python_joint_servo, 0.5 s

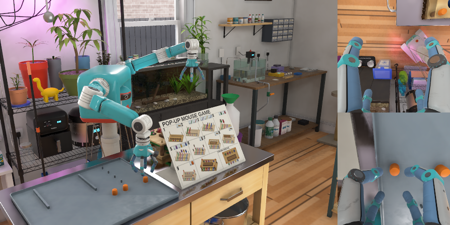R joints 42 96 -63 69 -72 73 -20, 356 -698 972, -1 1 -100, -100 -4 1, 54, tips 0 -34 123, 33 0 123, 0 33 123, -34 0 123. L joints 107 29 -70 53 -78 106 -42, 542 93 1226, 0 0 -100, 0 -100 0, 126, tips 0 73 123, 73 0 123, 0 -73 123, -73 0 123. Torso joints 508. Base. Camera 601 -1956 1625, -10 95 -29, 100 10 -2
right.servo_j([0.729, 1.681, -1.096, 1.202, -1.263, 1.266, -0.357])
right.gripper.move(0.054)
right.move_thumb(0.000, -0.034, 0.123)
right.move_index(0.033, 0.000, 0.123)
right.move_middle(0.000, 0.033, 0.123)
right.move_ring(-0.034, 0.000, 0.123)
left.servo_j([1.869, 0.507, -1.217, 0.917, -1.362, 1.851, -0.728])
left.gripper.move(0.126)
left.move_thumb(0.000, 0.073, 0.123)
left.move_index(0.073, 0.000, 0.123)
left.move_middle(0.000, -0.073, 0.123)
left.move_ring(-0.073, 0.000, 0.123)
torso.move(0.508)
base.move(0.000, 0.000, 0.000)

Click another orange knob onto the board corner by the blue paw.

right.servo_j([0.740, 1.637, -1.096, 1.134, -1.282, 1.272, -0.381])
right.gripper.move(0.052)
right.move_thumb(0.000, -0.031, 0.123)
right.move_index(0.031, 0.000, 0.123)
right.move_middle(0.000, 0.032, 0.123)
right.move_ring(-0.032, 0.000, 0.123)
left.servo_j([1.870, 0.505, -1.218, 0.914, -1.362, 1.852, -0.729])
